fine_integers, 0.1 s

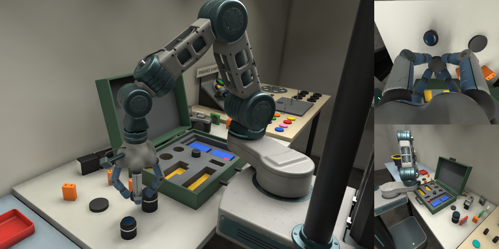R 372 227 98, 0 -1 -100, 70 -72 0, 37, tips 0 -28 156, 28 0 157, 0 28 157, -28 0 157. Base. Camera -92 680 563, 53 -76 -38, -81 -58 4
37231,22684,9846,29079,11775,-62,3729,0,-2788,15649,2847,0,15669,0,2841,15679,-2781,0,15705,0,0,0

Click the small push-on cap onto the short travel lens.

36649,26775,9535,29027,11902,-63,2281,0,-1706,15244,1149,0,14932,0,1195,14949,-1052,0,14981,13,1,-3
